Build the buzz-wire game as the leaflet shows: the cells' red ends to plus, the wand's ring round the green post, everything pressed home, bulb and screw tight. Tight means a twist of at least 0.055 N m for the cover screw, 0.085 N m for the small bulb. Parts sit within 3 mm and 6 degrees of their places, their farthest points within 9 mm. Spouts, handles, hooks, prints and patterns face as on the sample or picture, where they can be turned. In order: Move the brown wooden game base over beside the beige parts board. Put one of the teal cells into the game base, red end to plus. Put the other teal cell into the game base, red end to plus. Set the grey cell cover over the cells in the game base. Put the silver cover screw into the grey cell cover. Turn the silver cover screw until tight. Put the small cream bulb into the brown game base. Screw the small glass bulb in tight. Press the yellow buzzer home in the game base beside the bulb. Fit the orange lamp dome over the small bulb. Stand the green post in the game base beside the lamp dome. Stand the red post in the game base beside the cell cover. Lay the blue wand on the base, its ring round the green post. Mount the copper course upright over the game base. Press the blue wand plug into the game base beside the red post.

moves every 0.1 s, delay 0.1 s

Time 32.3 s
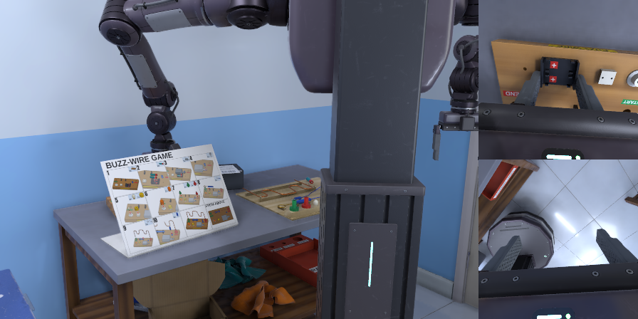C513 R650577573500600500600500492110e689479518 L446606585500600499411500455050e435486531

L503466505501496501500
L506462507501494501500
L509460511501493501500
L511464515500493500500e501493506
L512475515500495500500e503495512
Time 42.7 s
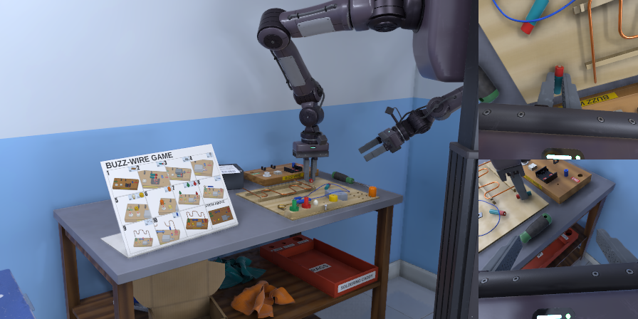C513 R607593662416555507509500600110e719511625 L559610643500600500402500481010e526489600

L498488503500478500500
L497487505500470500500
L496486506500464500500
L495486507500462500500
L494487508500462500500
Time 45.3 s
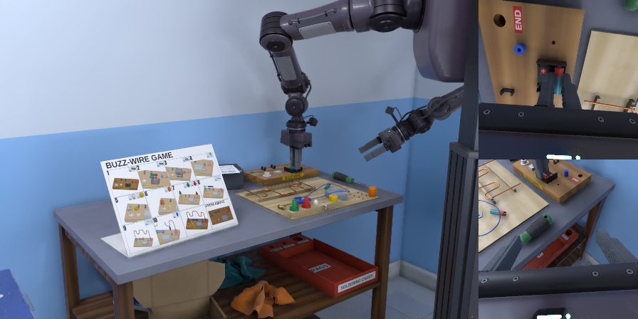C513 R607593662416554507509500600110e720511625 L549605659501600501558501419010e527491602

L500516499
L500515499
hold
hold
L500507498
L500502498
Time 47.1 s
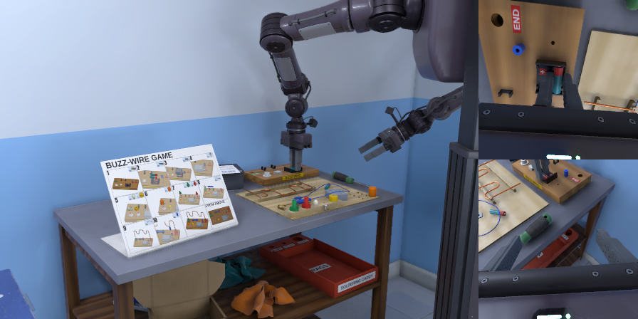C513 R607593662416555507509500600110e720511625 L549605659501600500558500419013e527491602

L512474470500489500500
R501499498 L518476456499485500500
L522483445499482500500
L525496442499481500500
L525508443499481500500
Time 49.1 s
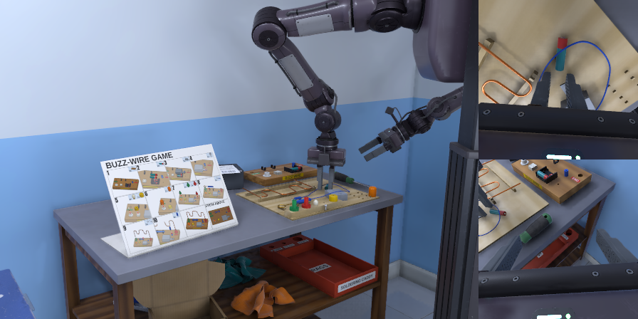C513 R607593662416555507509500600110e720511625 L568611617500600500593500464021e521488589

L506501512
L506501511
L504500510
L503499507
L502499504
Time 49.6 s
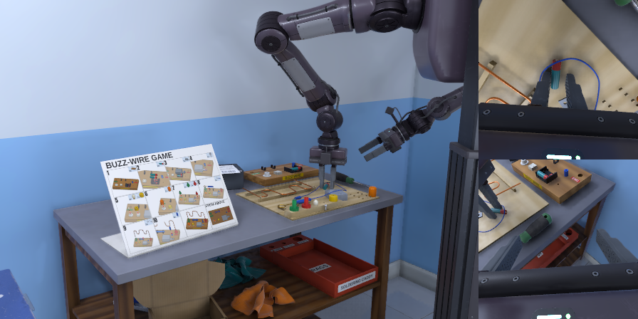C513 R607593662416555507509500600110e720511625 L570612624500600500593500464021e523491593

hold
hold
L501499499500500500479
hold
hold
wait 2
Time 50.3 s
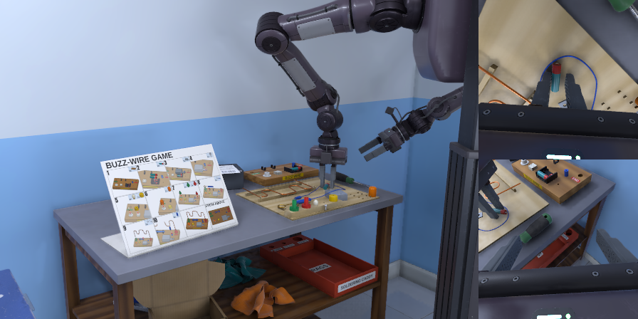C513 R607593662416555507509500600110e720511625 L571612625500600500593500464013e524492594

hold
hold
hold
hold
L500497497
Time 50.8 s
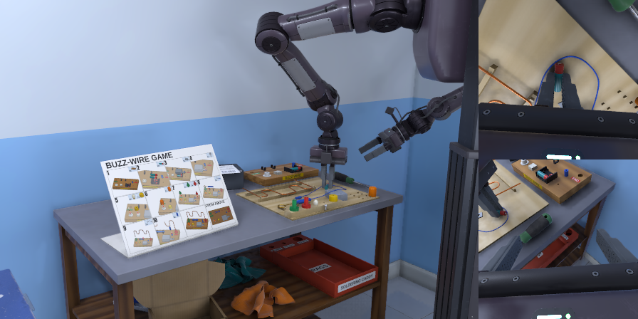C513 R607593662416555507509500600110e720511625 L571612625500600500593500464010e524492594

L499494495
L499488496
L498482499500501500500
L492478511500506500500
L484477524500512500500
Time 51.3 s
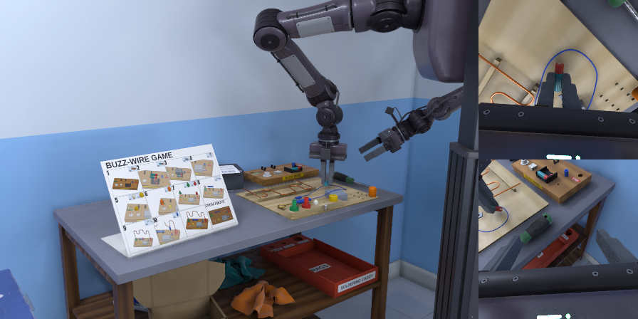C513 R607593662416555507509500600110e720511625 L570607624500600500593500463010e522489591

L477479536501517500500
L472482544501520500500
L469489548500520500500
L469497548500520500500
L472503544501519500500
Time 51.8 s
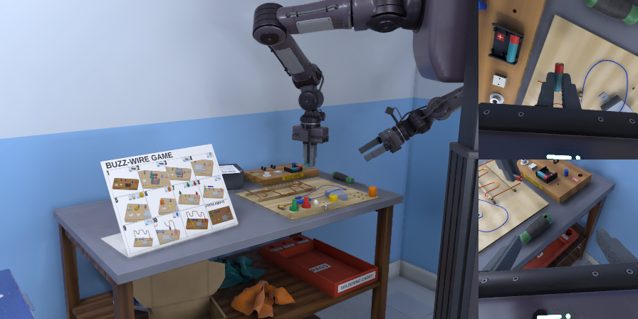C513 R607593662416555507509500600110e720511625 L557597644501600500577499436010e522486592

L476508537501516500500
L483509526501512501500e511505521
L490507516501508501500
L496503507
hold
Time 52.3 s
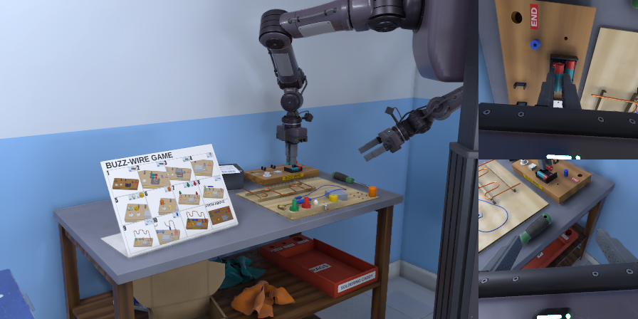C513 R607593662417555507509500600110e720511625 L545601662501600500557500418010e527489603

hold
hold
hold
hold
L501501499
L501504499
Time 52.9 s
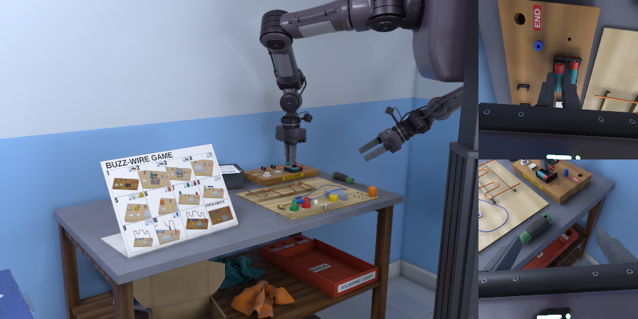C513 R607593662416555507509500600110e720511625 L545602663501600501557500418010e527489603

L501506499501501499500
L501507499
L500508499500500500500
L501510499
L501514499
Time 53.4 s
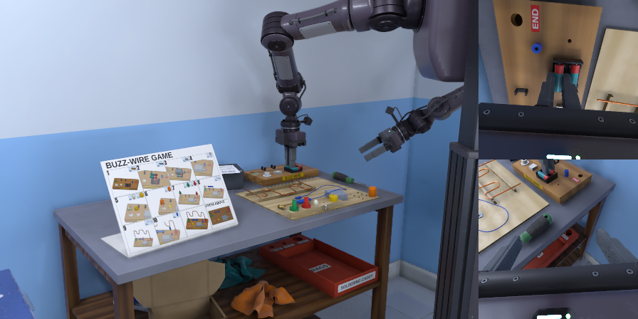C513 R607593662416554507509500600110e720511625 L545605663502600501556500417010e528490604

L501516499
L500514499
hold
hold
L500508499
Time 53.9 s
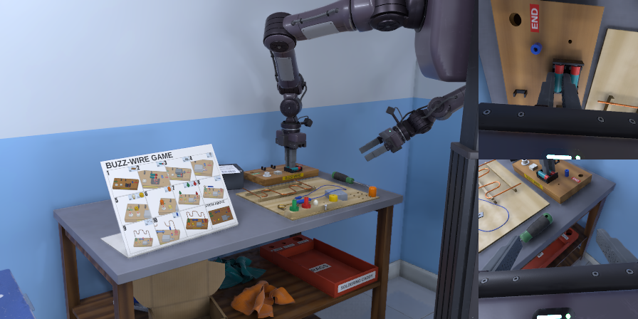C513 R608593662416554507509500600110e719511625 L545606663501600501557500418010e529491605

L501503499
L501501499
L501499499501500500510
L501499499501500500503
hold
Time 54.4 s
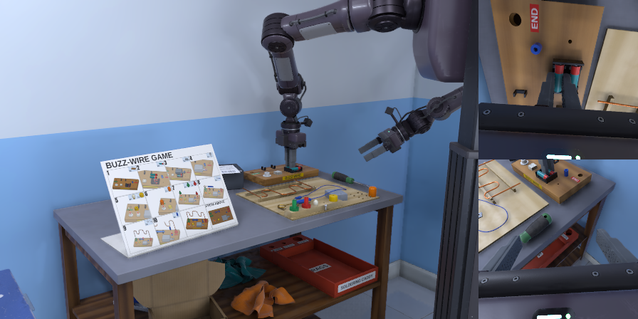C513 R607594662417555507509500600110e719511625 L545606663501600501557500418010e528491604

hold
hold
hold
hold
hold
hold
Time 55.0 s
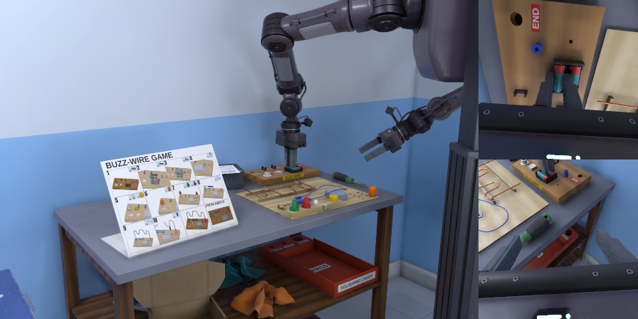C513 R607593662416555507509500600110e720511625 L545606663502600501557500418013e528491604

L500493499
L501487497500499500540
L507482485500492500540
L514481470500484500540
L520482455500478501540
L523485448500474501540
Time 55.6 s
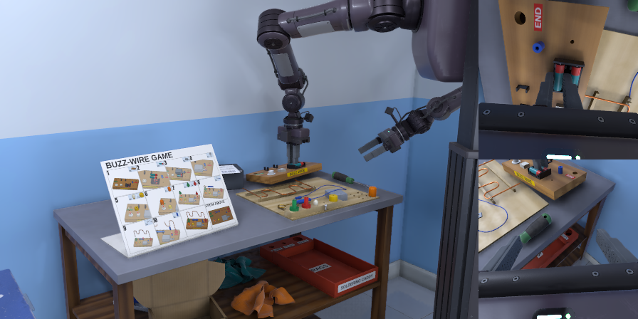C513 R607594662416555507509500600110e720511625 L547600656502600501566500425013e524488598

L524490445500472500536
L525495445499472500500
L525499444499472500500
L525501444499472500500
L524504444499473499500
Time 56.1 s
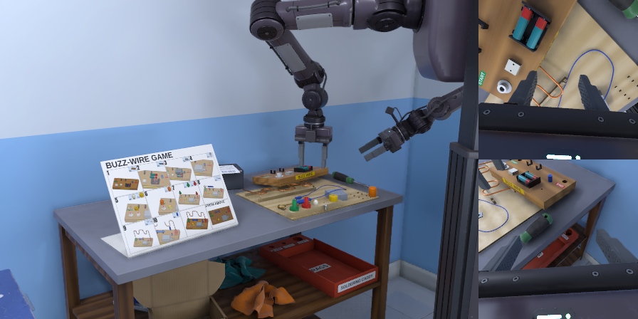C513 R607593662416555507509500600110e719511625 L560596627500600501595501467061e519482582

L523508446500473499500
L521511452500475500500
L519512459499479500500
L514510470499485500500
L509507481500490500500
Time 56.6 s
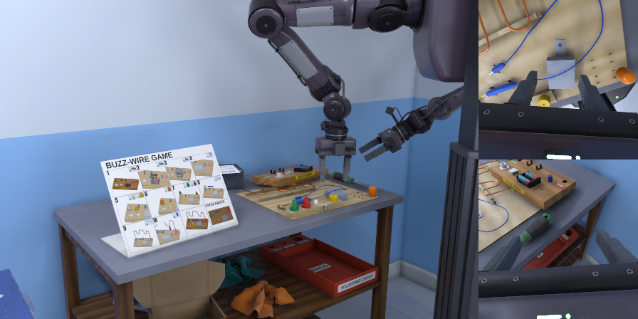C513 R607593662416555507509500600110e719511625 L572600600500600500599500515061e518481578

L504504490
L501501496500499500500
hold
hold
L496495512499497499504
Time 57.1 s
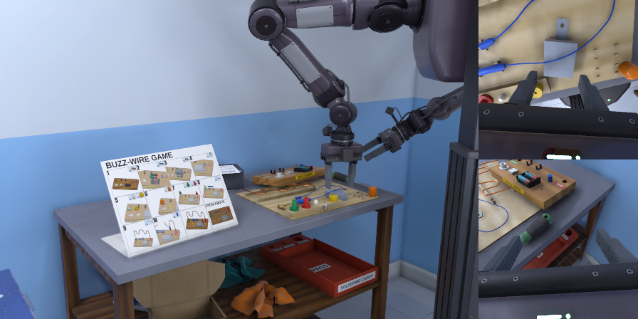C513 R607593662416555507509500600110e719511625 L574602595500600500597500524061e518482578

L491490526498494499500
L485488539497490500500
L481489549497488499500
L479490555497487499500
L478492555496487499500e504506523
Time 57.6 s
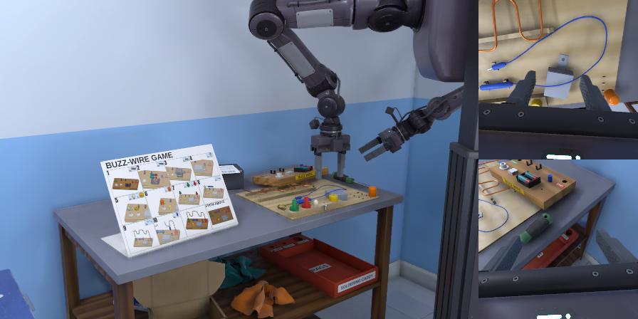C513 R607593662416555507509500600110e719511625 L568598611502600496593500537065e519482580

L479494555496487498500
L479496556497487499500
L481499549497488499500
L484500543498490499500
L489503531499492499500
